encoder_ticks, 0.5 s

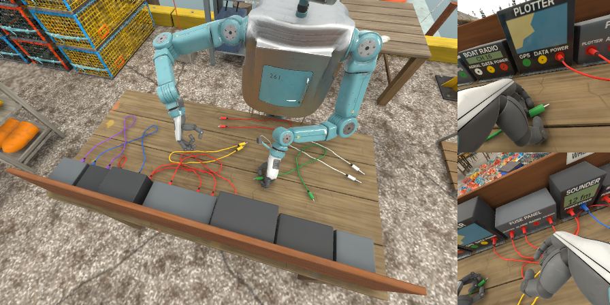R joints 26 75 -27 115 84 -53 83, 454 -283 982, 0 82 -57, 74 -38 -56, 15, tips 18 26 107, 17 68 108, 7 43 74. L joints 31 12 -60 99 -9 -74 97, 475 -12 817, 18 -41 -89, -92 -40 0, 14, tips 17 -26 106, 18 -67 107, 6 -43 74. Torso joints 328. Base. Camera 863 -29 1672, -49 -16 -86, -26 96 -3
2343,2898,1741,3353,3009,1441,2990,15,18,26,107,17,68,108,7,43,74,2399,2186,1363,3170,1947,1208,3147,14,17,-26,106,18,-67,107,6,-43,74,328,0,0,2048

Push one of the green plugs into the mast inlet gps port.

2343,2898,1741,3352,3010,1441,2989,15,18,26,107,17,69,108,7,43,74,2398,2187,1363,3169,1946,1209,3148,6,18,-31,106,18,-62,107,6,-43,75,328,0,0,2048
